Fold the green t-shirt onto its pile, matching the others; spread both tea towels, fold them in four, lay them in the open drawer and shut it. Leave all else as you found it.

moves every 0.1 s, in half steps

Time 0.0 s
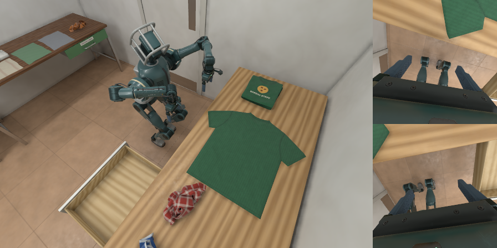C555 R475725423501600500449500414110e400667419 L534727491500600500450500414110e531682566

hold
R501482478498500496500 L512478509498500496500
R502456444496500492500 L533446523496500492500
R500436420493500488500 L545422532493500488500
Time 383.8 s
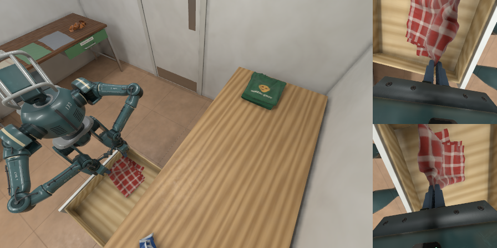C555 R364770342518598505582488445003e302710287 L384772372502598481417512555007e414687444

R490448506 L488446507502500504500
R490448506502500504500 L490448506502500504500
R490446506502500504500 L490448506502500504500
R486450509502500504500e504470494 L486450509504500504500
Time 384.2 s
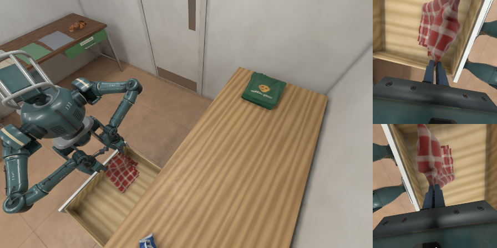C555 R362759344516599506583491445003e302705285 L382760373500599483417509555007e414680446

R482454511502500504500 L481454513504500504500
R479458513502500504500 L479456515502500504500
R481456513502500506500 L481456515502500504500
R481456515502498506500 L481456513502500504500e494472506
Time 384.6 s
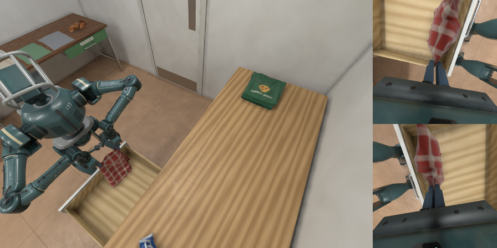C555 R358750346513599508583494444003e303700285 L378751376497599485417506555007e413676449

R479460515504498504500 L477460515504500506500
R467468521504500506500 L467468521504500506500
R459480526504500508500 L461480528504500506500
R471488521 L473490519504500504500
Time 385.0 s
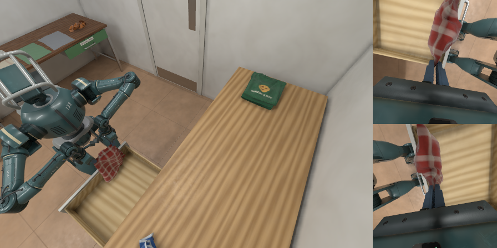C555 R352743350509599511583499445003e303697284 L372744380494599487417502555007e413672450

L488496507
R500500500 L498500500
L500500500500500502500
hold
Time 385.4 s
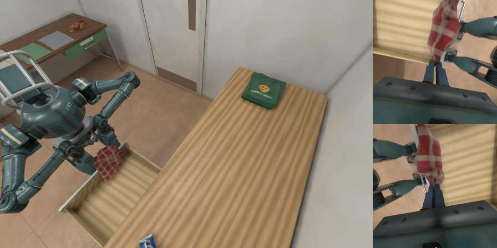C555 R351742351508599511583500445003e303697284 L370744381492599489417500555007e413671450

hold
hold
hold
hold
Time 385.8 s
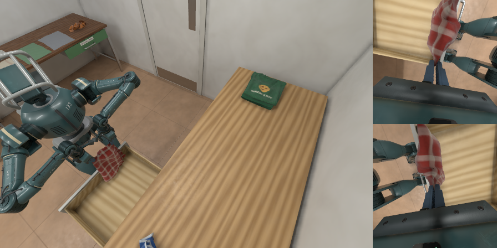C555 R351742351508599511583499445003e303697284 L370744381492599488417500555007e413672450

hold
hold
hold
hold
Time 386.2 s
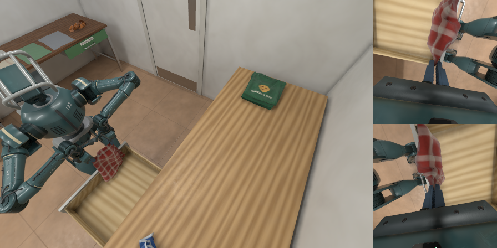C555 R351742351508599511583499445003e303697284 L370744381492599488417500555007e413672450

hold
hold
hold
hold
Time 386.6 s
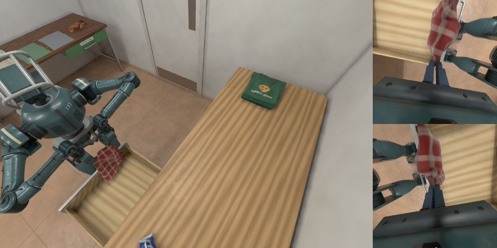C555 R351742351508599511583499445003e303697284 L370744381492599488417500555007e413672450

hold
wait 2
R504512498 L504512498
R508522496502500500500 L508524494
R510530494 L512530491
